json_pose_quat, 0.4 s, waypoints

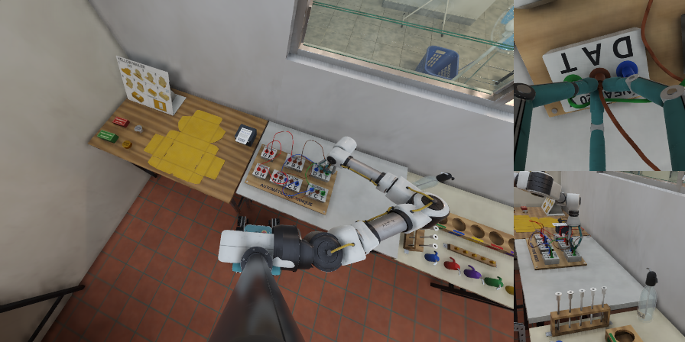R 478 -384 83, 1 -1 -100, 89 46 1, 4, tips 0 -8 200, 8 6 200, -7 1 200. Base. Camera 40 -6 1109, 36 3 -93, 8 -100 -1
{"arm": {"position": [0.478, -0.384, 0.083], "rotation": [0.005, 0.521, 0.853, 0.000], "gripper": 0.004, "thumb": [0.000, -0.008, 0.200], "index": [0.008, 0.006, 0.200], "middle": [-0.007, 0.001, 0.200]}, "base": [0.000, 0.000, 0.000]}

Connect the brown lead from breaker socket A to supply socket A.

{"arm": {"position": [0.477, -0.383, 0.081], "gripper": 0.014, "thumb": [0.000, -0.013, 0.198], "index": [0.015, 0.009, 0.200], "middle": [-0.012, 0.003, 0.199]}}
